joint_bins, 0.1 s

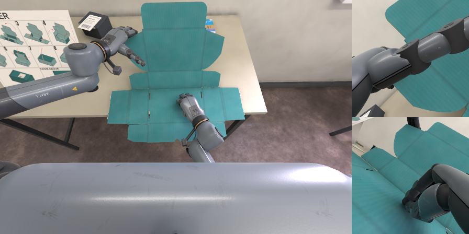R joints -30 5 -34 107 -39 0 29, 446 -19 817, 61 29 -74, 67 31 67, 0, tips 15 47 120, 24 53 125, 6 53 126, -13 51 121. L joints 31 76 -58 116 -10 -24 86, 601 175 969, 46 -19 -87, -80 34 -50, 55, tips 124 -1 32, 27 -72 100, 6 -73 105, -15 -68 100. Torso joints 673. Base. Head 0 65. Camera 110 0 1405, 42 0 -91, 0 -100 0

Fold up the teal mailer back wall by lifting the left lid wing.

128 128 128 128 128 128 128 0 128 129 127 128 127 128 128 128 128 128 128 128 113 130 142 130 117 141 131 145 128 128 128 128 128 128 128 128 128 128 128 128 128 128 128 128 128 128
